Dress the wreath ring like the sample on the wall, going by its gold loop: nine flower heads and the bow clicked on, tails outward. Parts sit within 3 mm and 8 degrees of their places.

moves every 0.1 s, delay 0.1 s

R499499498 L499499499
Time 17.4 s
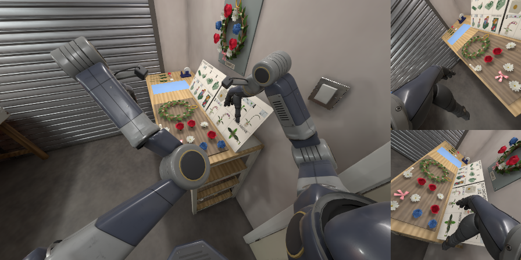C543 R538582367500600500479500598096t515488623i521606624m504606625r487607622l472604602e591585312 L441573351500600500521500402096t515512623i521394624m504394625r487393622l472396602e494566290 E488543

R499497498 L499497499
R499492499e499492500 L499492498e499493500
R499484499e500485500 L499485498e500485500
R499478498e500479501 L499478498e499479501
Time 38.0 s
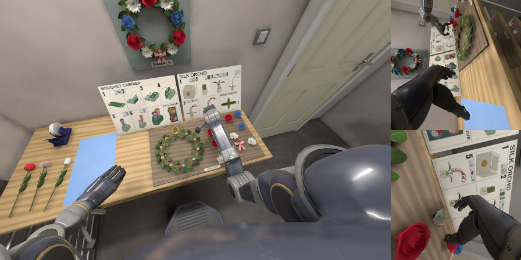C555 R528660386548583529449500586073t515503624i524590625m506591625r490540566l478539560e545632278 L411645285460573556426509434096t515512623i521394624m504394625r487393622l472396602e470621196 E485555

R502524500494500510500
R501520500497500506500
R501515499
R500508498
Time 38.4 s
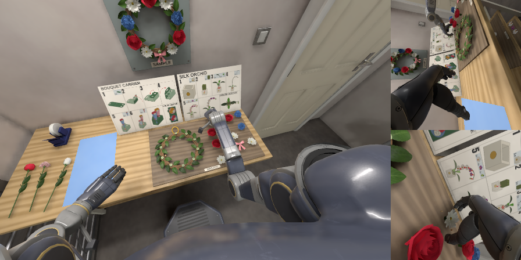C555 R528670386538590523449500586073t515503624i524591625m506591625r490540566l478539560e545631279 L411645285460573556426509434096t515512623i521394624m504394625r487393622l472396602e469621196 E485555

hold
hold
hold
Rt500510500i500490500m500492500
Rt500513500i500487500m500488500
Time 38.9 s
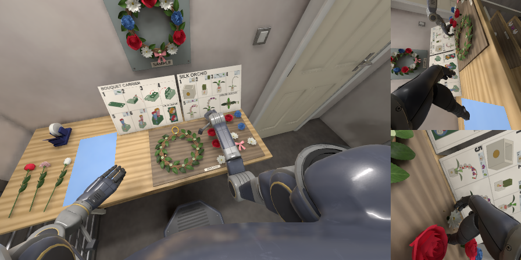C555 R528671386538590523449500586069t515505624i524588625m506589625r490540566l478539560e545632279 L411645285460573556426509434096t515512623i521394624m504394625r487393622l472396602e469621196 E485555

Rt500513500i500487500m500488500
Rt500511500i500488500m500488500
Rt500510500i500493500m500489500
Ri500496500m500495500
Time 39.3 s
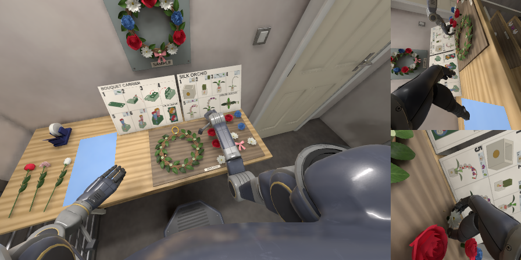C555 R528671386538590523449500586040t515519624i524573625m506575625r490540566l478539560e545632279 L411645285460573556426509434096t515512623i521394624m504394625r487393622l472396602e469621196 E485555

Rt500502500i500497500m500496500
Ri500498500m500499500r500501499l500500499
Rm500499499r500500497l501500498
Rt500504499i499497500m500497499l501500497
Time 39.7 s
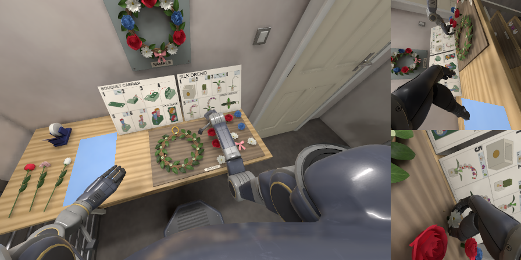C555 R528671386538590523449500586034t515521624i524571625m506570625r490540566l478539559e545632279 L411645285460573556426509434096t515512623i521394624m504394625r487393622l472396602e469621196 E485555

Rr500500497
Rl500501498
Ri500496499r500501498
Rt501503500r500501498l500501499
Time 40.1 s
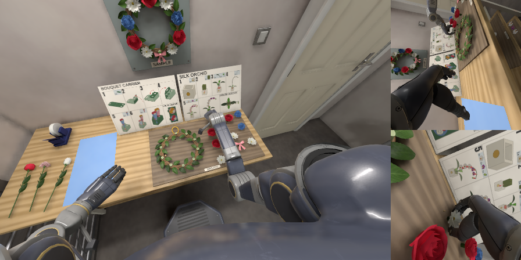C555 R528671386538590523449500586031t515523624i523571625m506567624r490540562l479540556e545631279 L411645285460573556426509434096t515512623i521394624m504394625r487393622l472396602e469621196 E485555

Rl500500499
R500494499
R499486498
R489481495
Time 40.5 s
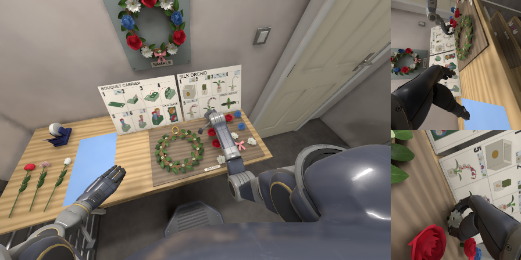C555 R528669386538590523449500586031t515523624i524569625m506567624r490541561l478540555e545631279 L411645285460573556426509434096t515512623i521394624m504394625r487393622l472396602e469621196 E485555

R474482488
R462486482
R456489479
R454491479
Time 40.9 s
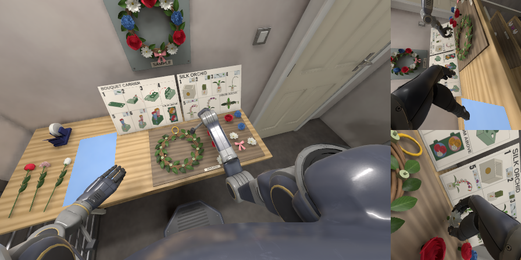C555 R516663380538590523449500586030t515523624i524569625m506567624r490541561l478540555e544632278 L411645285460573556426509434096t515512623i521394624m504394625r487393622l472396602e469621196 E485555

R454493479
R454493479
R453493478
R453494479
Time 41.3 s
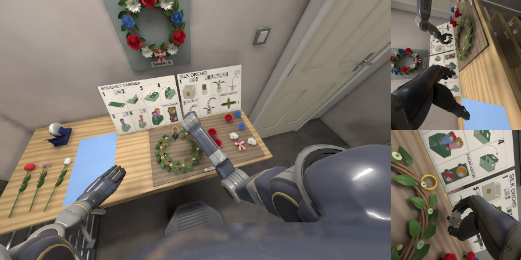C555 R495659371538590523449500586030t515523624i524569625m506567624r490541561l478540555e540631279 L411645285460573556426509434096t515512623i521394624m504394625r487393622l472396602e469621196 E485555

R454494479t500503499m500499500
R454494479
R455495479
R458496480
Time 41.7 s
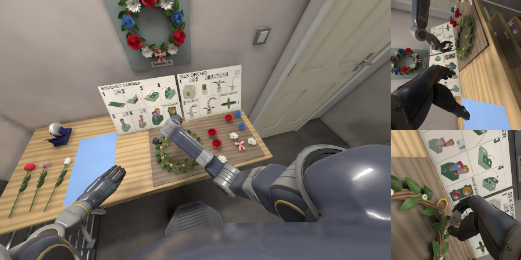C555 R475657362538590523449500586029t515524624i524569625m506566624r490541561l478540555e532628283 L411645285460573556426509434096t515512623i521394624m504394625r487393622l472396602e470621196 E485555

R464498483
R473501487
R482505491
R491505494
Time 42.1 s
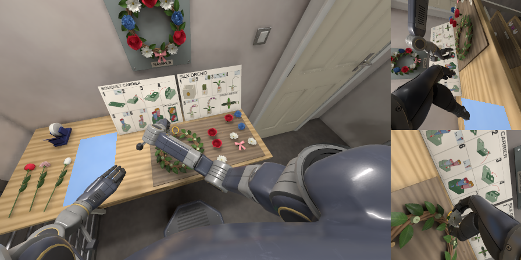C555 R460657355538590523449500586029t515524624i524569625m506566624r490541561l478540555e524625286 L412645285460573556426509434096t515512623i521394624m504394625r487393622l472396602e470621196 E485555

hold
hold
hold
R501500500
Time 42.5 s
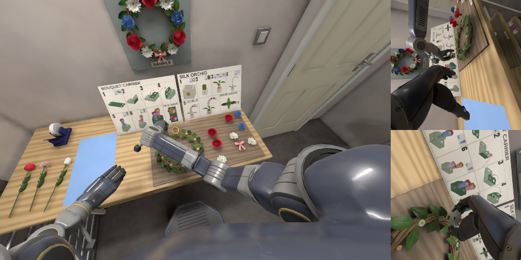C555 R459658354538590523449500586028t515524624i524569625m506566624r490541561l478540555e522624286 L412645285460573556426509434096t515512623i521394624m504394625r487393622l472396602e470621196 E485555

hold
hold
R502502499496500500500
R502505499493500500500
R502504500494500500500
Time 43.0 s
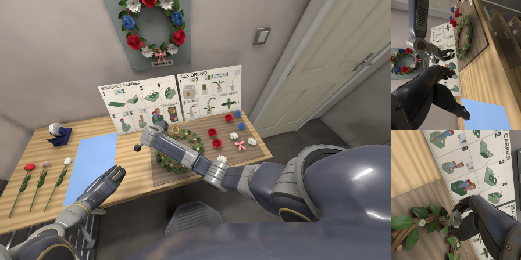C555 R459659354538591519449503586028t515524624i524569625m506566624r490541561l478540555e522624287 L412645285460573556426509434096t515512623i521394624m504394625r487393622l472396602e470621196 E485555

R502503500
R501502499500500500500t499502500
R501502499
R501502499t500502500
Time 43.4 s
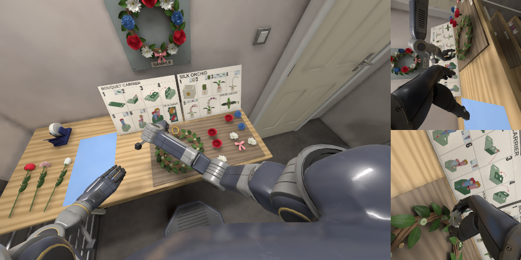C555 R459661354538591516449506586028t515524624i524569625m506566624r490541561l478540555e522623287 L412645285460573556426509434096t515512623i521394624m504394625r487393622l472396602e470621196 E485555

R501503499i500498500
R501504499t501502500m500501500
R501504499
Rt500502500
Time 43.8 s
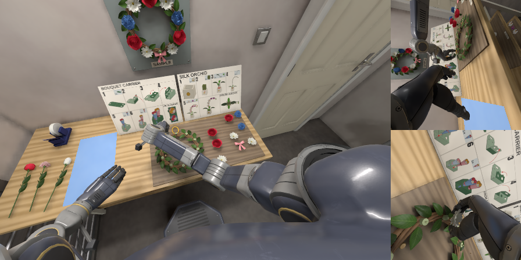C555 R459662354538591516449506586026t515526624i524567625m506566624r490541561l478540555e522624287 L412645285460573556426509434096t515512623i521394624m504394625r487393622l472396602e470621196 E485555

Rt500501500
hold
Ri500499500m500498500
Rt500499500r500500501l501500501
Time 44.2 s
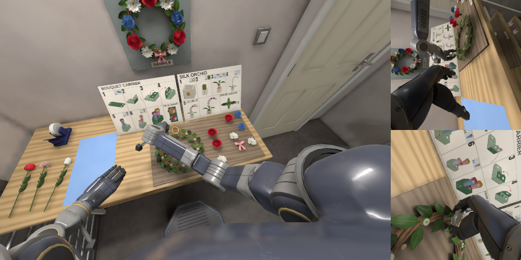C555 R459663354538591516449506586025t515527624i524567625m506566625r490541561l478540555e522624287 L412645285460573556426509434096t515512623i521394624m504394625r487393622l472396602e470621196 E485555

R501497500
R501496499500500499500r500500502l500500502
R501495499498500496500
R501495498496500492500
R501494498496500490500r500500501
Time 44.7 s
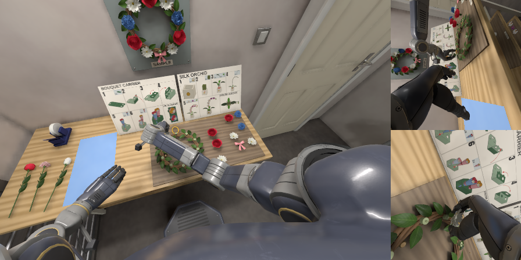C555 R459662354541590515449509585025t515526624i524566625m506566625r490541563l478540557e521623288 L412645285460573556426509434096t515512623i521394624m504394625r487393622l472396602e470621196 E485555

R501495498496500490500
R501496498496500490500t500499500
R501498498496500491500l501499501
R501499498497500495500i500502500m500503500r500500501
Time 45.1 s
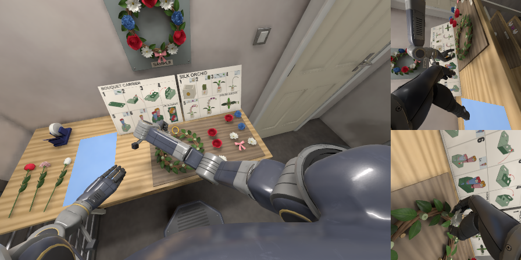C555 R460660353554584510451522585025t515525624i524566625m506566625r490541564l478540557e515618291 L412645285460573556426509434096t515512623i521394624m504394625r487393622l472396602e470621196 E485555

R501499499499500498500
hold
R501499499t500503500i500499500m500500501r500500499
Rm500499500r500500498l500501498
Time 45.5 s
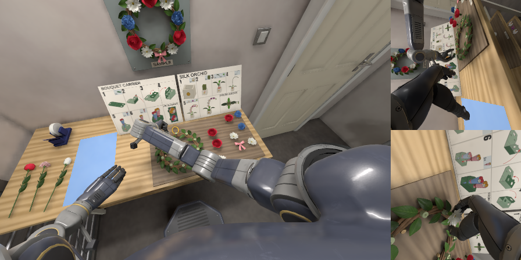C555 R460659353559581507453527584028t515525624i524568625m506568625r490541564l479539558e512616292 L412645285460573556426509434096t515512623i521394624m504394625r487393622l472396602e470621196 E485555

R502500500t500503500r500500497
R503500500i500498500m500496500
R503501500t500501500m500497500l500500499
R502501500
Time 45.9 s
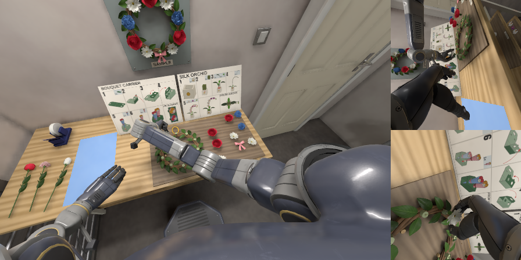C555 R460660353558581507453526584026t515526624i524567625m506567625r490541562l479540556e513616292 L412645285460573556426509434096t515512623i521394624m504394625r487393622l472396602e470621196 E485555

R501502500m500499500r500500501
R501502499t500501500l500500501
R501502499m500499500
R501503499r500500501
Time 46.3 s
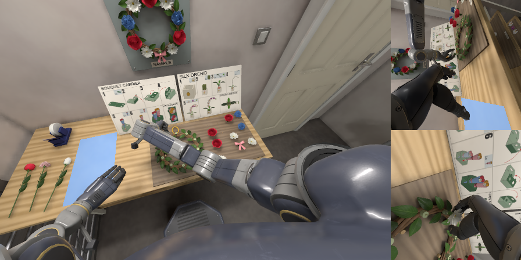C555 R461661353558581507453526584024t515526624i524566625m506565625r490541562l478540556e513616292 L412645285460573556426509434096t515512623i521394624m504394625r487393622l472396602e470621196 E485555

R501503499m500499500l501500501
R501503499i500502500m500503500r500500501
Rt500498500i500503500m500504500r500500502l500499502
Rm500504500l500500502
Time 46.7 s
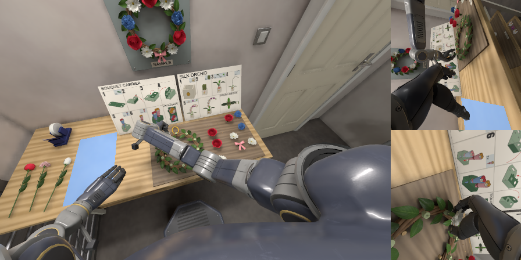C555 R461662353558581507453526584024t515527624i524566625m506565625r490541563l479540557e513616292 L412645285460573556426509434096t515512623i521394624m504394625r487393622l472396602e470621196 E485555

Rr500500502l500500502
hold
hold
Rt500498500i500502500m500502500
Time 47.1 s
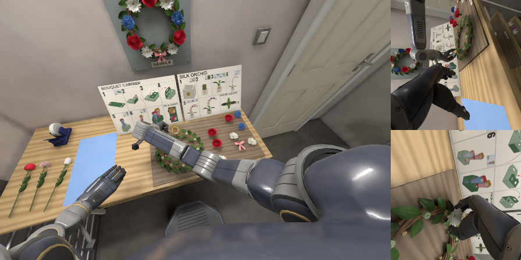C555 R461662353558581507453526584029t515525624i524568625m506569625r490540566l479539560e513617292 L412645285460573556426509434096t515512623i521394624m504394625r487393622l472396602e470621196 E485555

Rt500490500i500511500m500510500
Rt500481500i500519500m500518500
Rt500480500i500520500m500520500
Rm500513500
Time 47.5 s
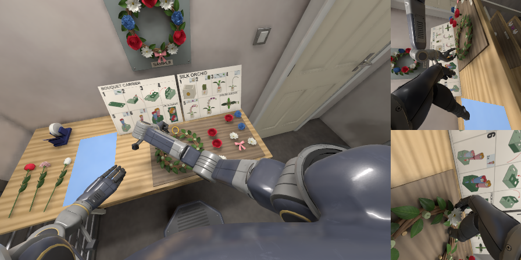C555 R461662353558581507453526584055t515512624i524582625m506582625r490541566l479539560e513617292 L412645285460573556426509434096t515512623i521394624m504394625r487393622l472396602e470621196 E485555

Ri500508500
hold
Ri500501500
Ri500499500
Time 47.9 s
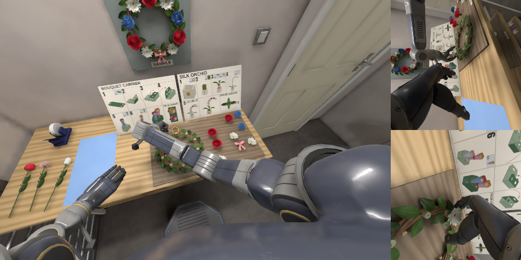C555 R461662353558581507453526584074t515502624i524592625m506591625r490541566l479539560e513617292 L412645285460573556426509434096t515512623i521394624m504394625r487393622l472396602e470621196 E485555

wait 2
R500498502
R498495504
R497485506
R499476507
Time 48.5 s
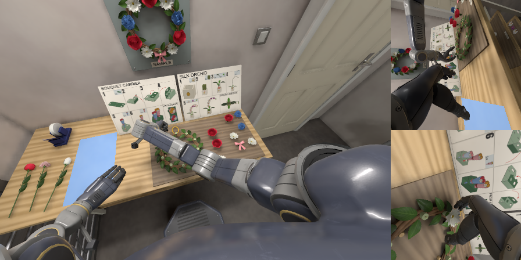C555 R460661355558581507453526584074t515502624i524591625m506591625r490541566l479539560e512616293 L412645285460573556426509434096t515512623i521394624m504394625r487393622l472396602e470621196 E485555

R510472510
R522474514501500500500
R536484518502500500500
R546494519503500500500
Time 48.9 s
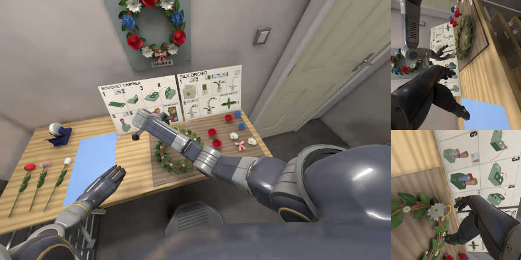C555 R466650360558581508452525584074t515502624i524591625m506591625r490541566l479539560e514615295 L412645285460573556426510434096t515512623i521394624m504394625r487393622l472396602e470621196 E485555

R550500518504499500500
R550501518504499500500
R550501518504500499500
R550502518504500499500
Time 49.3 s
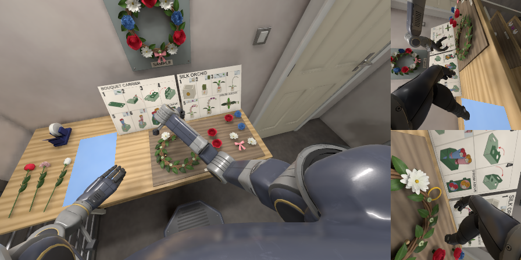C555 R487650369558581513452521585074t515502624i524591625m506591625r490541566l479539560e526622293 L411645285460573556426509434096t515512623i521394624m504394625r487393622l472396602e470621196 E485555

R549502517505499500500
R549502517505499500500
R549502517504499500500
R549502518504500500500
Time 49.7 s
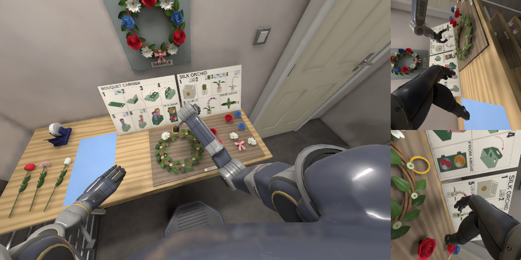C555 R508651377558579519451515586074t515502624i524591625m506591625r490541566l479539560e537627288 L411645285460573556426509434096t515512623i521394624m504394625r487393622l472396602e470621196 E485555

R549502518505500500500
R549502517505499499500
R549502517505499499500
R549501518505499500500
